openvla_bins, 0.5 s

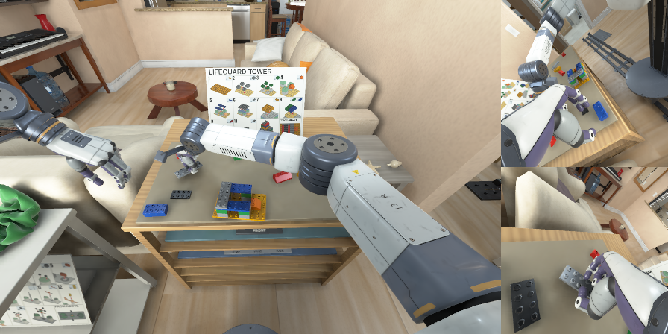R -220 7 676, 0 70 71, -68 -52 52, 7, tips 18 31 107, 18 62 108, 6 44 68, -10 41 60, -22 41 54. L -352 36 470, 0 71 70, -100 0 1, 43, tips 15 -18 124, 24 -76 126, 7 -76 125, -10 -40 66, -21 -40 59. Base. Head 0 45. Camera 521, 0 -71 -71

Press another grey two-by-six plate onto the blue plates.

198 141 66 128 74 74 10 128 128 128 128 128 128 128 128 128 128 128 128 128 128 128 128 128 128 128 128 128 113 128 128 128 128 128 128 128 128 128 128 128 128 128 128 128 128 128 128 128 128
